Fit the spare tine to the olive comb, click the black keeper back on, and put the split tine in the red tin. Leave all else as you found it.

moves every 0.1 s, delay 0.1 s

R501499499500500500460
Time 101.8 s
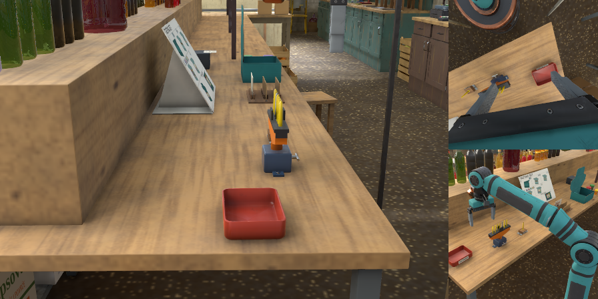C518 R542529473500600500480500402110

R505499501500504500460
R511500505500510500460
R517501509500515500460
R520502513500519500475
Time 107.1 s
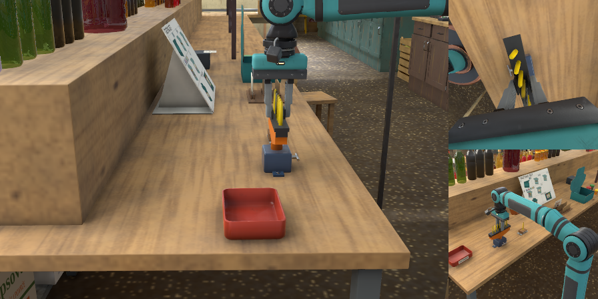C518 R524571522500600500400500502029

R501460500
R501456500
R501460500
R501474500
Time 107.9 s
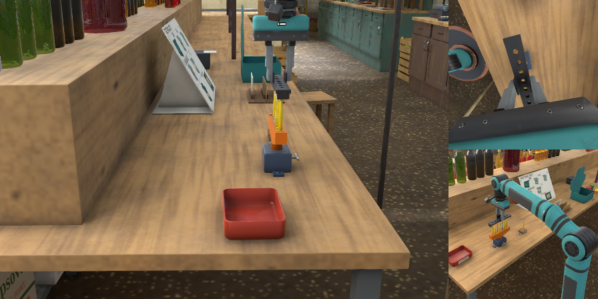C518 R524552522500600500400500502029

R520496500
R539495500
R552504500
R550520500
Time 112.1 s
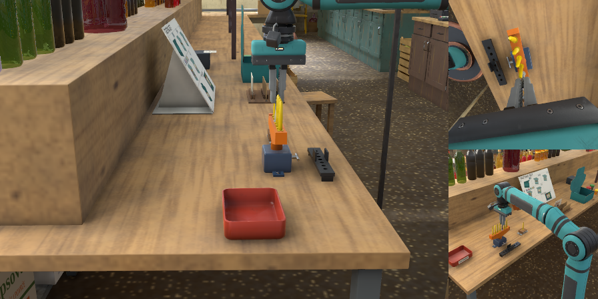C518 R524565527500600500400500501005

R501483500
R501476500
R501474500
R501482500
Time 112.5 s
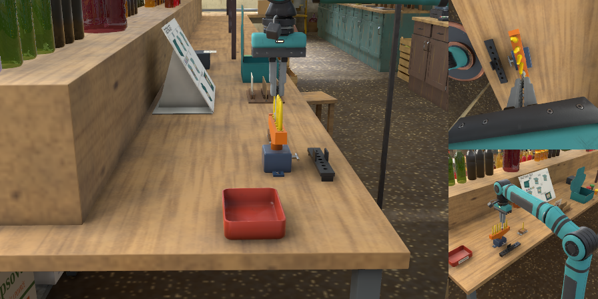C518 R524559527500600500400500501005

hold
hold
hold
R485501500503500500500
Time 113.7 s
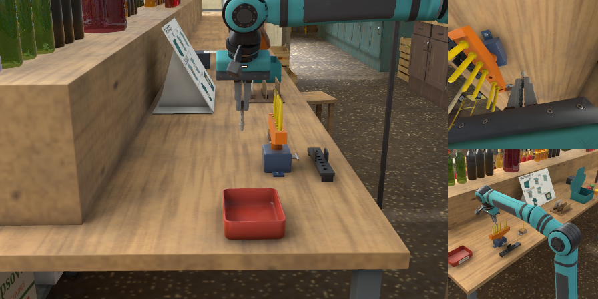C518 R504570529501593537400500502005

R479527498520499505500
R482529498520499505500
R486530499519500505500
R491529500515500505500
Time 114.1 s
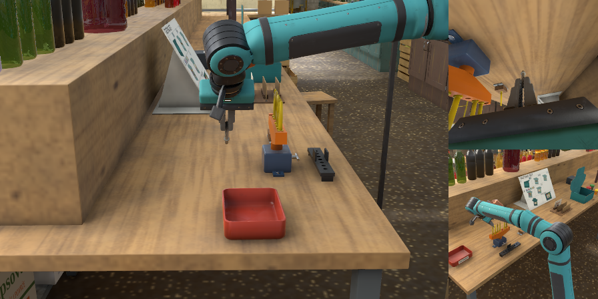C518 R495582530501580561400500501005

R496526500510500504500
R501521497505500502500
R504518493
R505517491
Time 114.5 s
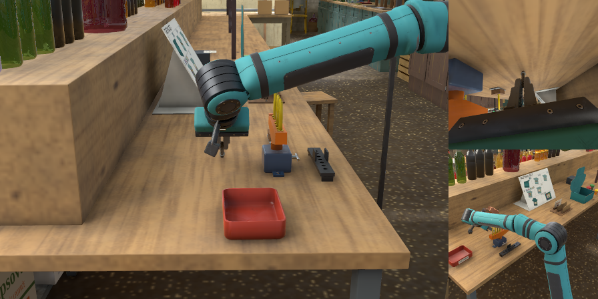C518 R494591529501570571400500501006

R504518493499500500514
R502513497
hold
hold
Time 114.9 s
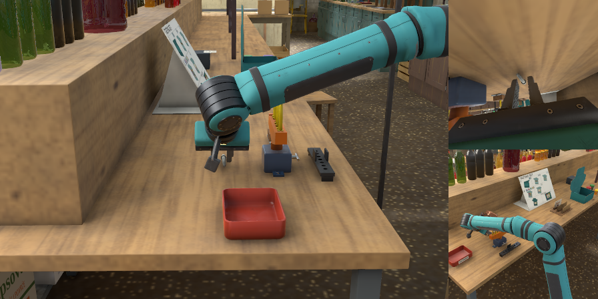C518 R494597527501570571400500501020

hold
hold
hold
R501480501
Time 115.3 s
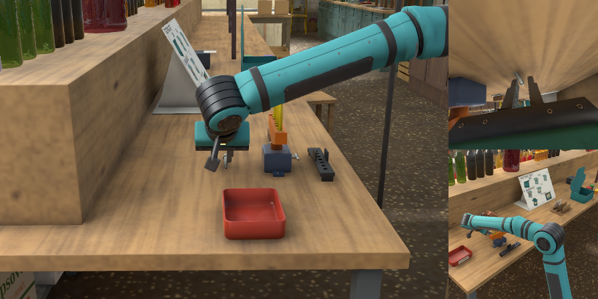C518 R494597527501571571400500501020

R502461502
R503446505498500499500
R504444510497500499500
R505445518494500498500
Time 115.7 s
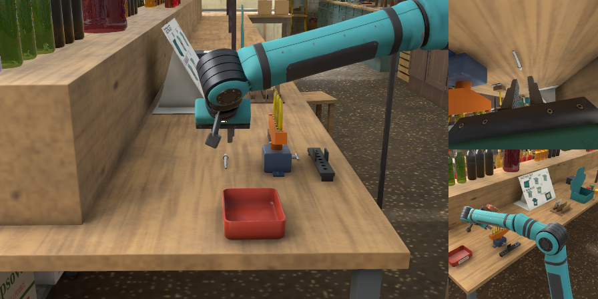C518 R494583527501572569400500501020

R508449526491500497504
R511458536488500496500
R514468543485500495500
R516481548482500495500
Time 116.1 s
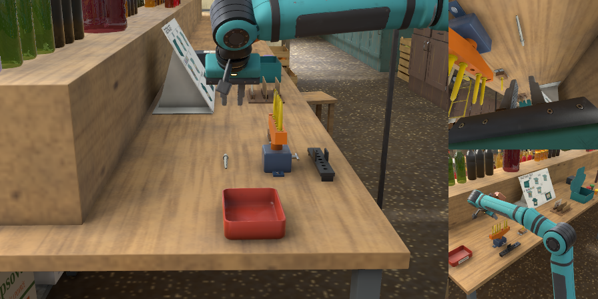C518 R501565536501581559400500501024

R519490551481500495500
R521496551480500495500
R523499550480500495500
R524501549480500496500
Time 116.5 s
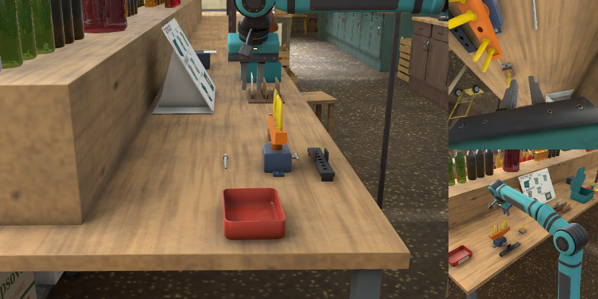C518 R513562552500594535400500501024

R526502548480500497500
R527505547480500498500
R527509543481500498500
R520522529487501499500
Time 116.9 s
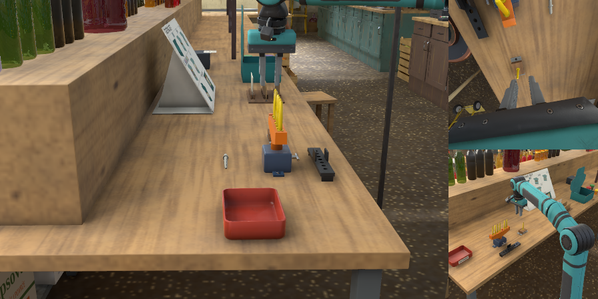C518 R525564569499600508400499501024

R510532513
R503530502
R501519499
hold
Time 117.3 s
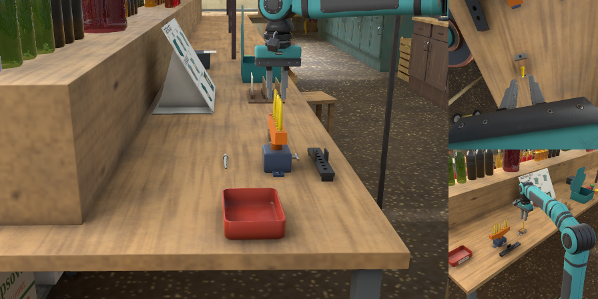C518 R529575575500600500400500502024

R501502499
R501499499
hold
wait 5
R500515498
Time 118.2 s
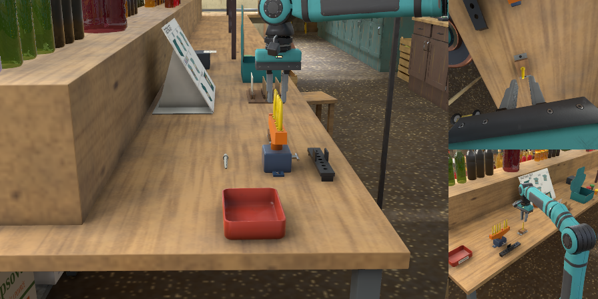C518 R529576575500600500400500502024

R501529498500499500500
R501533498
R501524499
R501512499
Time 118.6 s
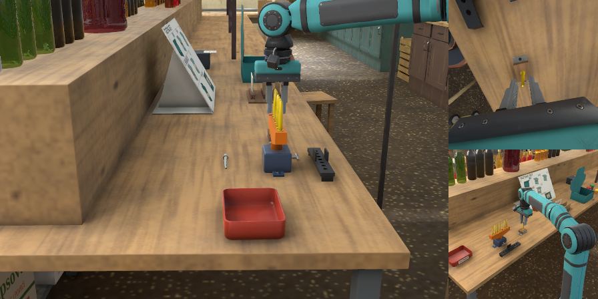C518 R529585574500600500400500501024

hold
hold
R501499500500500500476
hold
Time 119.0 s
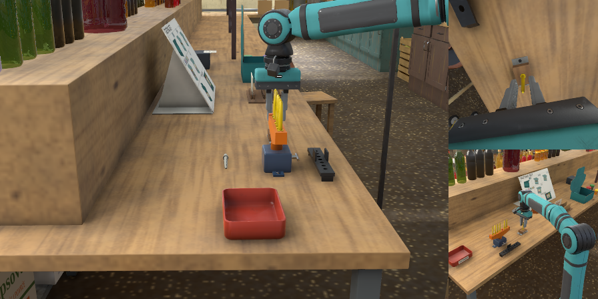C518 R529588574500600500400500501024

hold
hold
R501497499
R501490499
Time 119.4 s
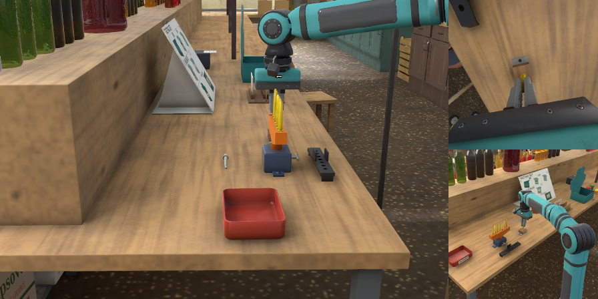C518 R529588574500600500400500501006

R501482499
R501475499
R500473499
R501481499
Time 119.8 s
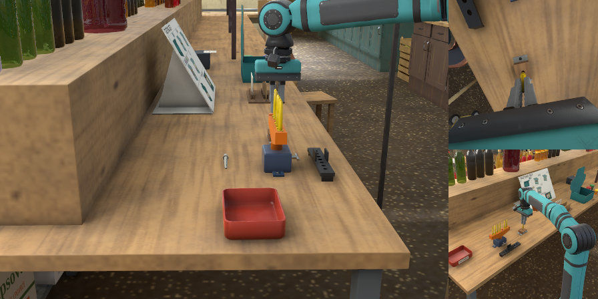C518 R529581574500600500400500501006

hold
R501498499
hold
hold
R500483491
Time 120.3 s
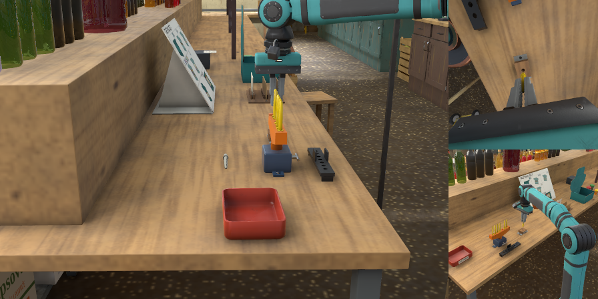C518 R529578574500600500400500501006

R499469482
R498459470
R497460463
R496461457
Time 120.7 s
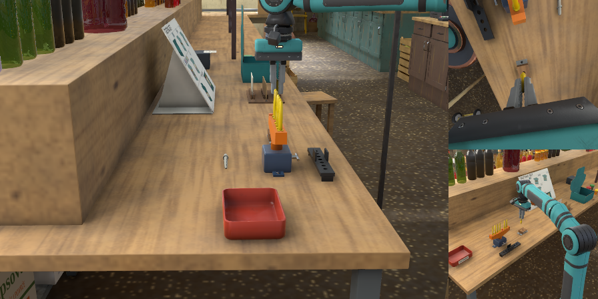C518 R528567567500600500400500501006

R496464455
R496465454
R496465453
R496465453
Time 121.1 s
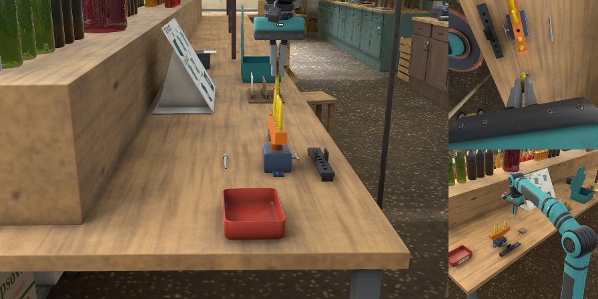C518 R526553550500600501400500501006

R496467453
R496471454
R497481457
R498508471
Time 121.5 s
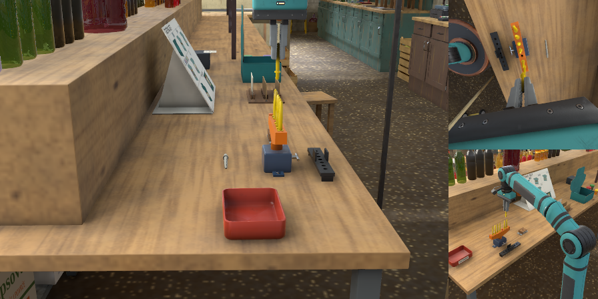C518 R524542532500600501400500501006

R499535487
R500549498
R501546501
R502533501
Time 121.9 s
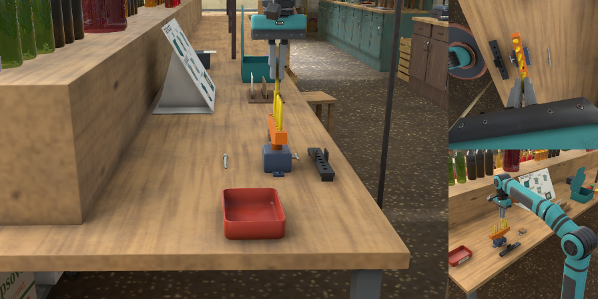C518 R523554526500600500400500501006

R502521500
R501509500
hold
hold
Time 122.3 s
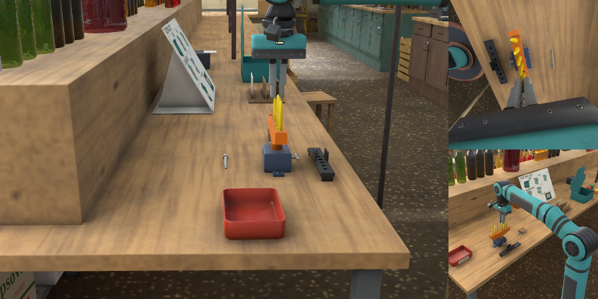C518 R524562527500600500400500501006

R501499500
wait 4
R502499501
hold
hold
hold
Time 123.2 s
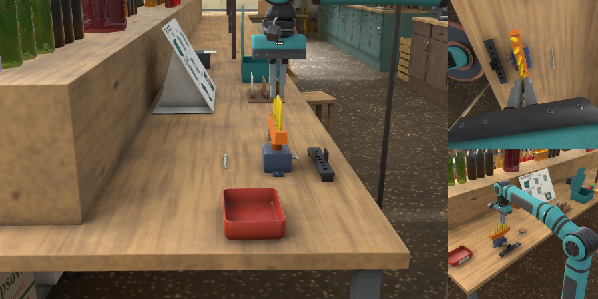C518 R524562527500600500400500501006

R501501500
R501503500
R501505500
R501506500
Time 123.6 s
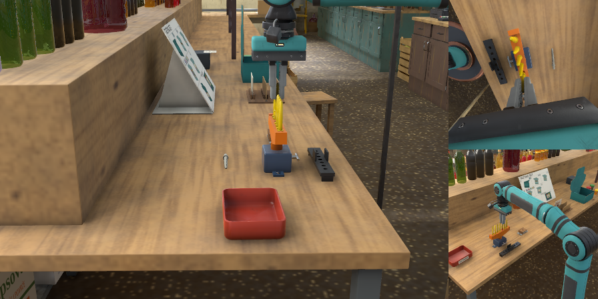C518 R524563527500600500400500501006

R501507500
R501508500
R501509500
R501509500
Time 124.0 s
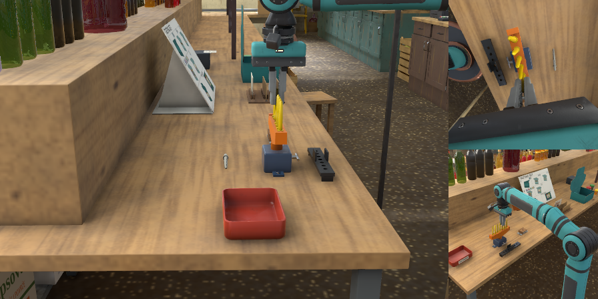C518 R524567527500600500400500501006

R501506500
hold
hold
R501501500500501500516
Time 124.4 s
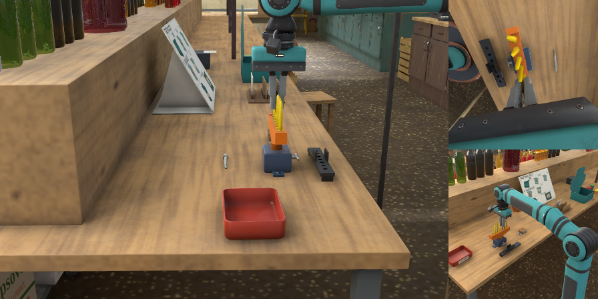C518 R524569527500600500400500501006

hold
R501500500500500500500
hold
R501489499
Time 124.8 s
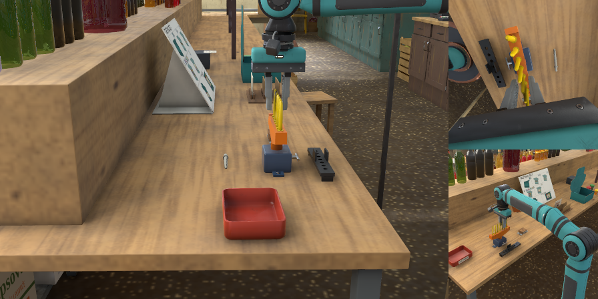C518 R524569527500600500400500501022

R501474499
R503461499
R506455499
R515471497
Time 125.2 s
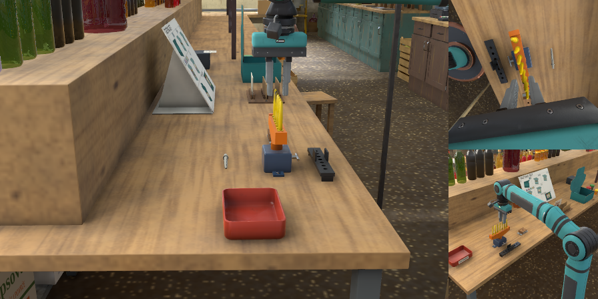C518 R524559527500600500400500501022

R528499494
R538524492500500500524
R542534491
R540538492
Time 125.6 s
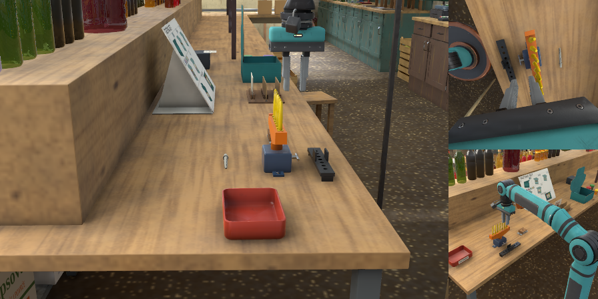C518 R535560524500600500400500501035

R536540493
R528541494
R517540496
R508533498
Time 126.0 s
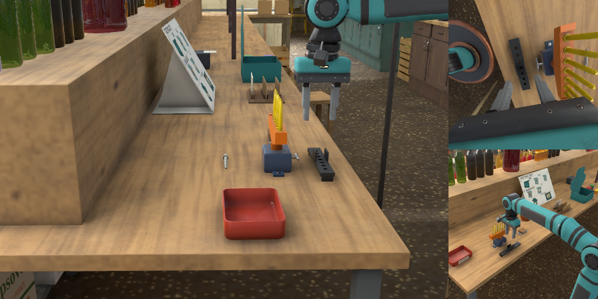C518 R547576522500600500400500501046

R503521500
R502510500
hold
hold
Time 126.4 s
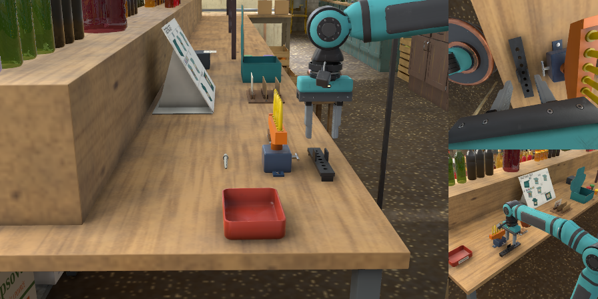C518 R548584521500600500400500501046

hold
R501515500
R501529500
R501533500
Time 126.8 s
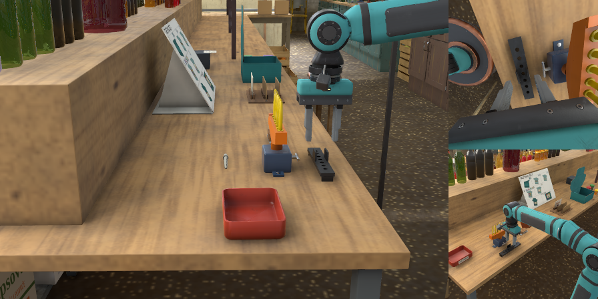C518 R548587521500600500400500501046

R501523500
R501512500
hold
hold
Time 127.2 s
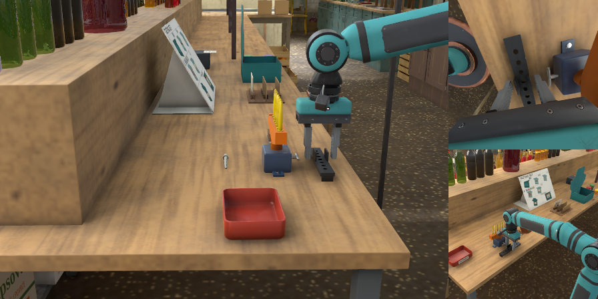C518 R548596522500600500400500501046

R501499500500500500460
R501499500500500500460
R501499500500500500460
R501499500500500500490
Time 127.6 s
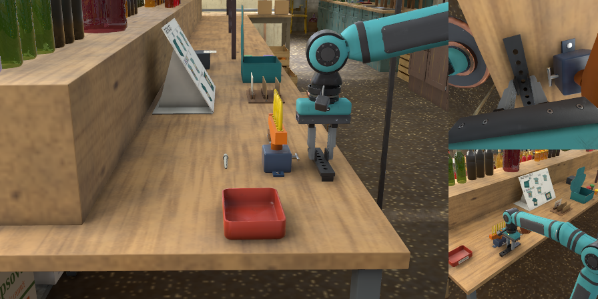C518 R548596522500600500400500501029

R500496500500500500490
R500481500500500500490
R500464500
R501449500
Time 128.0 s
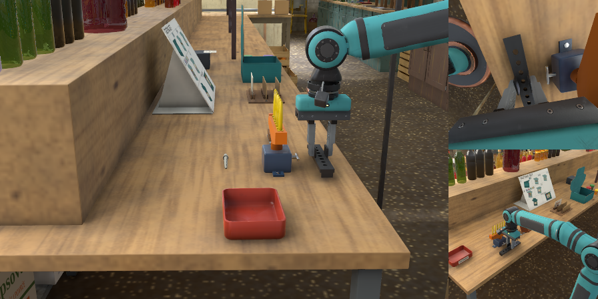C518 R548590522500600500400500501029

R500443500
R498441500
R496442500
R493442500
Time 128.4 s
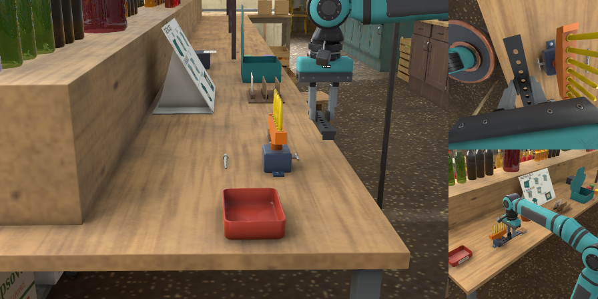C518 R547571522500600500400500501029

R490442499
R483445499
R475451500
R462468500
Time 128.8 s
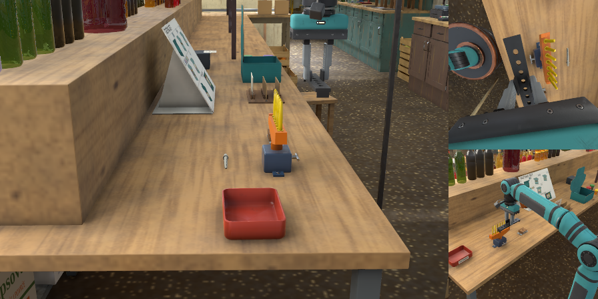C518 R542549522500600500400500501029

R453488500
R457512500
R470526500
R486527500
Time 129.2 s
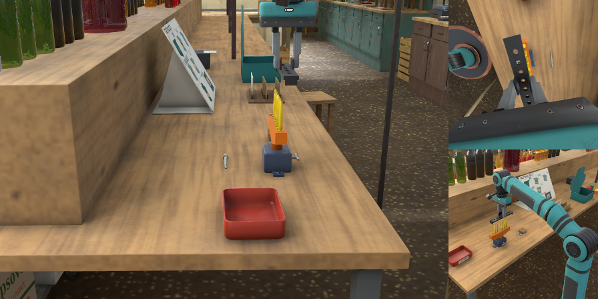C518 R526547522501600500400501501029

R496519500
R500510500
hold
hold
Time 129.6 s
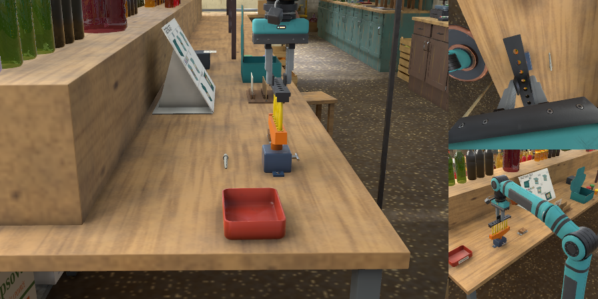C518 R524554522500600500400500501029

hold
R501506500500501500500
R501513500
R501519500
R501521500
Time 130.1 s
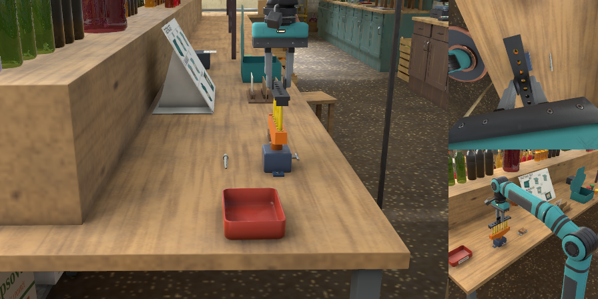C518 R524557522500600500400500502029

R501528500
R501532500
R501529500
R501522500
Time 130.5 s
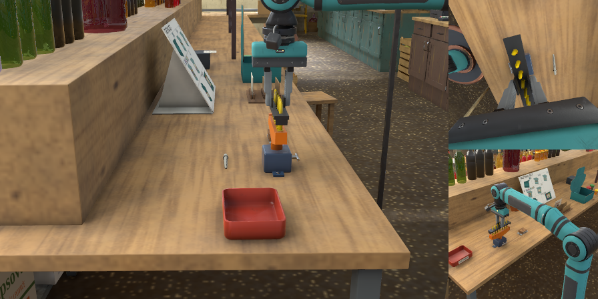C518 R524567522500600500400500502029

R501517500
R501514500
R501515500
hold
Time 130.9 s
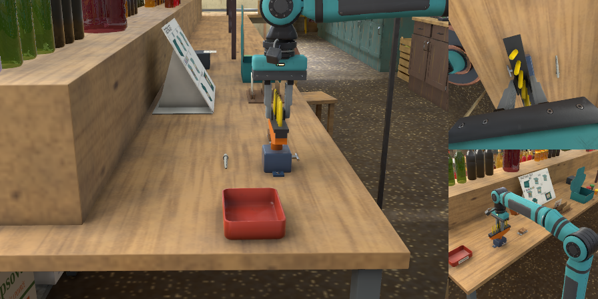C518 R524572522500600500400500502029

hold
hold
R501505500
R501497500
R501495500
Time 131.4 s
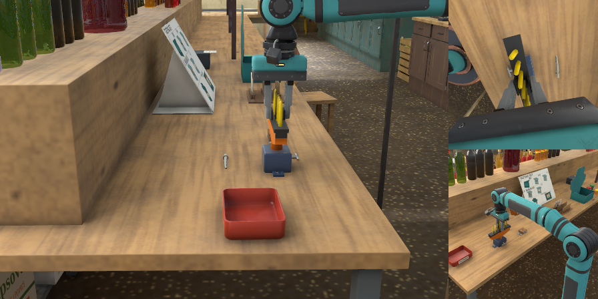C518 R524573522500600500400500502029

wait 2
R501497500500500500510
R501498500500500500515
hold
R501496500
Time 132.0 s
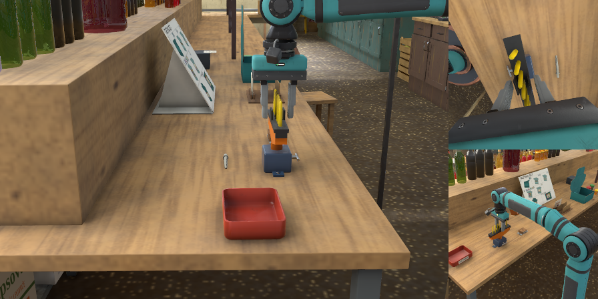C518 R524572522500600500400500502044

R501480500
R501462500
R497449501
R491448503
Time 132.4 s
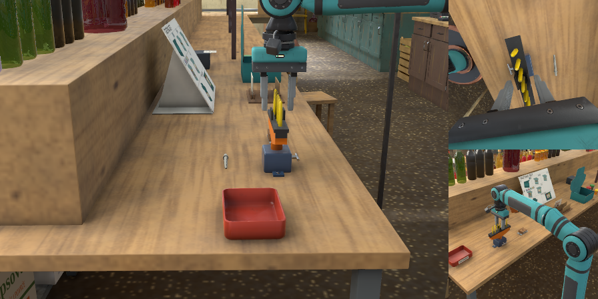C518 R523566522500600500400500502044

R473462508
R456481513500500500484
R446501516
R447516516
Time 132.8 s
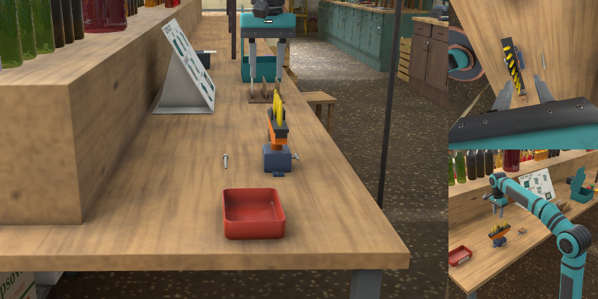C518 R512551525500600500400500502030

R458532513
R470546509
R482554505
R489557503
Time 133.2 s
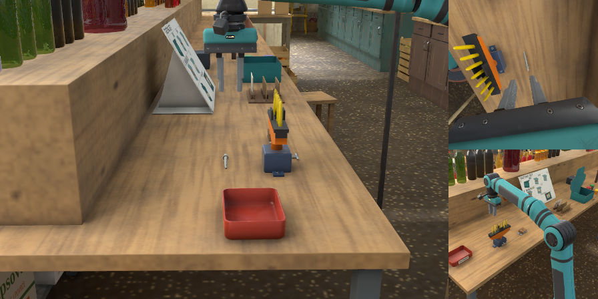C518 R497562530500600500400500502028

R494556502
R497551501
R500537501
R501523500
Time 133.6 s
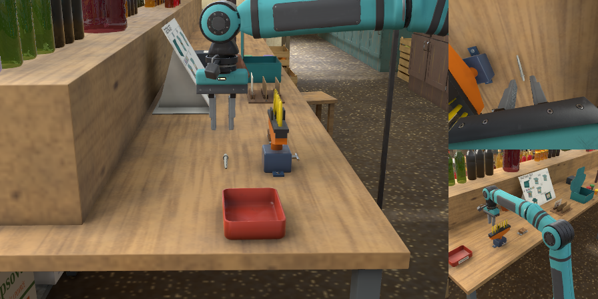C518 R494584531500600500400500502028

hold
R501502500
hold
hold
R504513497500499500500
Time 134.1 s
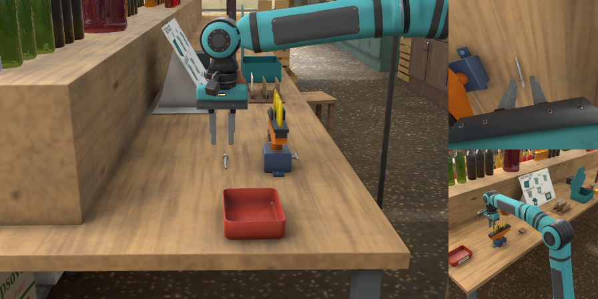C518 R494590531500600500400500502028

R507526494
R507530494
R504523497
R501512500
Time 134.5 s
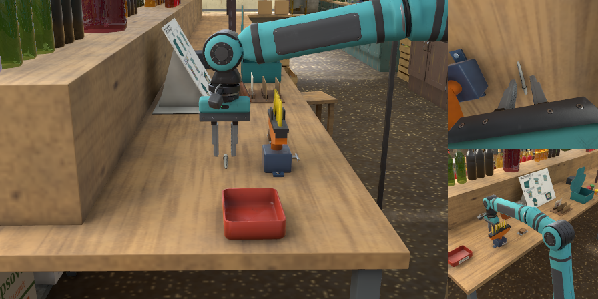C518 R495598529500600500400500501028

R501504500
R501499500
R501499500500500500472
R501499500
